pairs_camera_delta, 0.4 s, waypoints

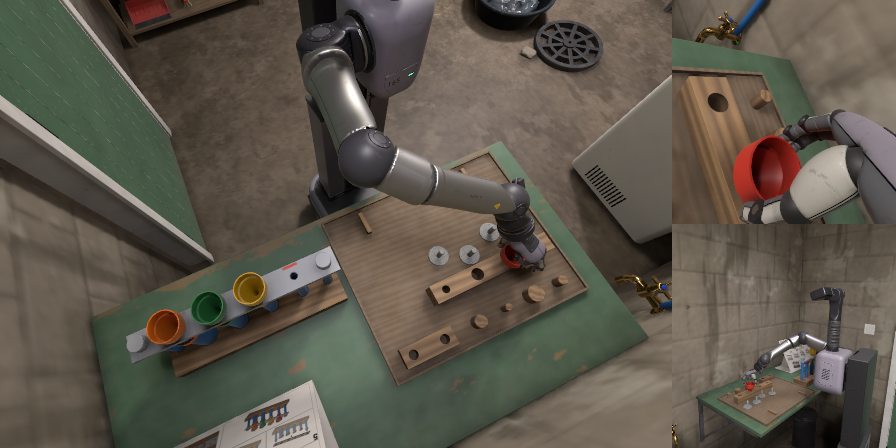R 408 68 785, 3 35 93, 78 58 -25, 57, tips 13 4 105, 20 73 105, 5 73 105, -8 34 55. Base. Camera 869, -3 -36 -93

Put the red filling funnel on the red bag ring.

position x=+0 y=+0 z=+0 grip=-18 thumb thumb_x=+0 thumb_y=+7 thumb_z=+0 index index_x=+0 index_y=-5 index_z=+0 middle middle_x=+0 middle_y=-4 middle_z=-1 ring ring_x=+0 ring_y=+0 ring_z=+0 | base forward=+0 left=+0 turn_left=+0.0
